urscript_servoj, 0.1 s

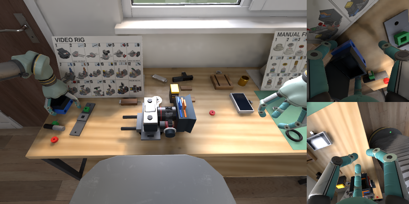R joints 102 79 -90 123 -124 122 52, 358 -399 190, 0 0 -100, -64 77 0, 32, tips 0 -8 147, 28 16 147, -27 16 147. L joints 93 50 -116 71 -103 81 -102, 556 421 24, 0 0 -100, -14 -99 0, 111, tips 0 63 146, 55 -32 146, -55 -31 147. Torso joints 295. Base. Head -1 49. Camera 103 -2 567, 65 -1 -76, -2 -100 0
servoj([1.7823, 1.3794, -1.5666, 2.1414, -2.1569, 2.1348, 0.9089]) # right
rq_move(198) # right
set_thumb([0.000, -0.008, 0.147]) # right
set_index([0.028, 0.016, 0.147]) # right
set_middle([-0.027, 0.016, 0.147]) # right
servoj([1.6203, 0.8695, -2.0162, 1.2400, -1.8048, 1.4166, -1.7821]) # left
rq_move(56) # left
set_thumb([0.000, 0.063, 0.146]) # left
set_index([0.055, -0.032, 0.146]) # left
set_middle([-0.055, -0.031, 0.147]) # left
set_torso([0.295])
set_base([0.000, 0.000, 0.0000])
set_head([-0.0180, 0.8596])

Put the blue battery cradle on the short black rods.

rq_move(197) # right
set_index([0.027, 0.016, 0.146]) # right
servoj([1.6168, 0.8704, -2.0150, 1.2424, -1.8064, 1.4109, -1.7777]) # left
rq_move(57) # left
set_thumb([0.000, 0.064, 0.146]) # left
set_base([0.000, 0.000, 0.0002])
